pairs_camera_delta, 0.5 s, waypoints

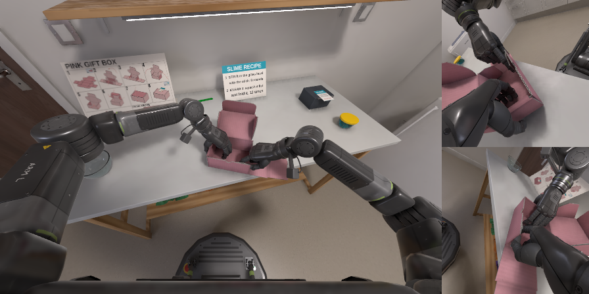R 136 82 576, -1 61 79, -92 -31 23, 0, tips 32 78 94, 29 110 121, 5 40 64, -10 37 59, -22 37 54. L -21 29 624, -10 59 80, -97 -25 6, 52, tips 15 -13 124, 21 -80 125, 4 -81 125, -13 -81 121, -27 -83 109. Base. Head 0 48. Camera 1331, 0 -61 -79

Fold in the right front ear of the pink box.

R: position x=+41 y=-13 z=+10 rotation rx=+0.0 ry=-0.1 rz=-0.2 thumb thumb_x=+1 thumb_y=+1 thumb_z=+0 index index_x=+0 index_y=+0 index_z=+0 middle middle_x=+0 middle_y=+0 middle_z=+0 ring ring_x=+0 ring_y=+0 ring_z=+0 little little_x=+0 little_y=+0 little_z=+0 | L: position x=-3 y=+9 z=+10 rotation rx=+0.1 ry=-1.5 rz=+1.1 grip=+7 thumb thumb_x=+0 thumb_y=+0 thumb_z=+0 index index_x=+0 index_y=-14 index_z=+0 middle middle_x=+0 middle_y=+1 middle_z=+1 ring ring_x=+0 ring_y=+0 ring_z=+0 little little_x=+0 little_y=+0 little_z=+0 | base forward=+0 left=+0 turn_left=+0.0 | head pan=+0.1 tilt=+0.1
